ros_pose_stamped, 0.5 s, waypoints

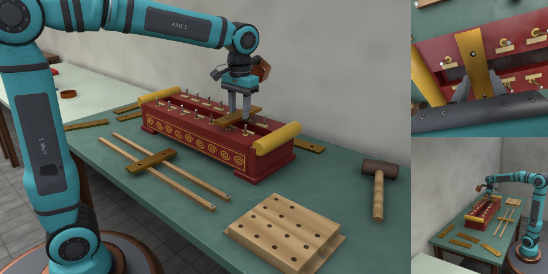R 579 -156 910, 0 0 -100, -6 100 0, 43. Camera -94 -809 1280, 57 70 -43, 76 -65 -3
pose: {position: {x: 0.5789, y: -0.1561, z: 0.9103}, orientation: {x: 0.032, y: -0.999, z: -0.001, w: 0.001}}
gripper: {position: 0.0428}

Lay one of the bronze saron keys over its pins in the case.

pose: {position: {x: 0.5791, y: -0.1556, z: 0.8916}, orientation: {x: 0.032, y: -0.999, z: -0.001, w: 0.001}}
gripper: {position: 0.0327}
